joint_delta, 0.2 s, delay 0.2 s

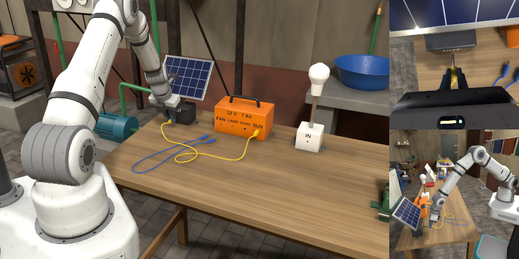R joints -50 52 90 -15 19 28, 505 502 48, 28 20 -94, 58 -81 0, 14. Torso joints 538. Base. Camera 26 -651 675, 40 78 -48, 89 -46 -2

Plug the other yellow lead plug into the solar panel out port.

R502510477510512487487 B500500500
